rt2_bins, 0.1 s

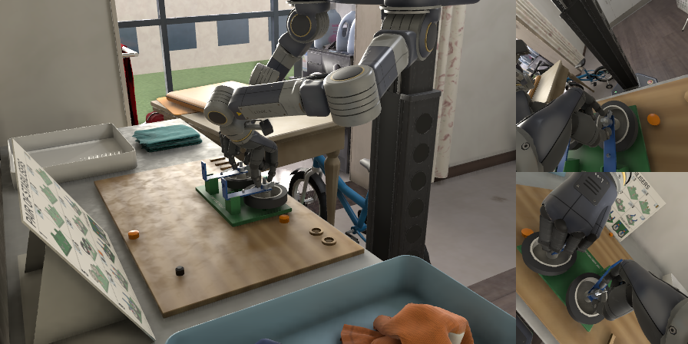R 383 -66 89, 0 -1 -100, 95 31 0, 14, tips 16 26 124, 15 66 125, 6 44 74, -10 41 66, -22 39 59. L 382 72 89, 0 0 -100, 92 39 1, 14, tips 14 -27 125, 15 -67 125, 6 -43 74, -10 -40 66, -21 -39 59. Base. Camera 876 1076 555, -40 -84 -37, -90 44 -3

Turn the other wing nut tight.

0 128 128 130 129 128 168 216 128 128 128 128 128 128 128 128 128 128 128 128 128 128 128 128 128 130 128 128 167 217 128 128 128 128 128 128 128 128 128 128 128 128 128 128 128 128 128 128
